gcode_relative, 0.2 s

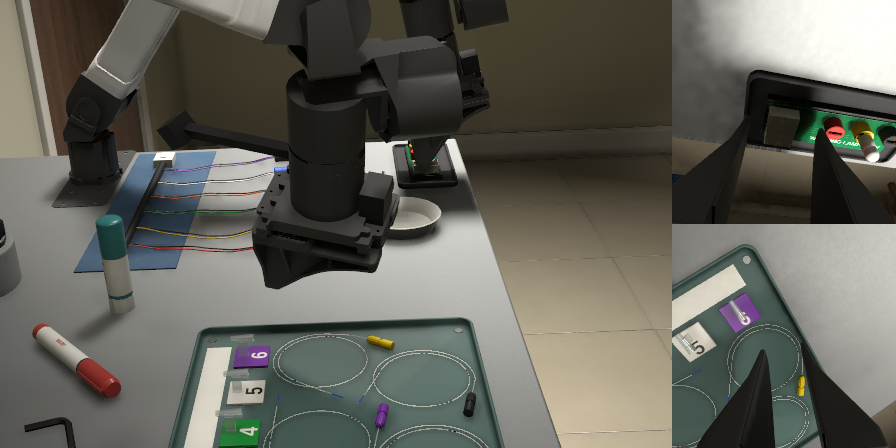R 337 -155 87, -5 32 -95, 29 91 29, 26. L 488 243 36, 19 3 -98, 0 100 3, 49. Camera 405 -860 447, -2 91 -42, 100 0 -5

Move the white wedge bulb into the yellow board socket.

T2 G91 G1 X1.2 Y-0.9 Z27.6 A0.0 B0.3 C-0.2 S49.9
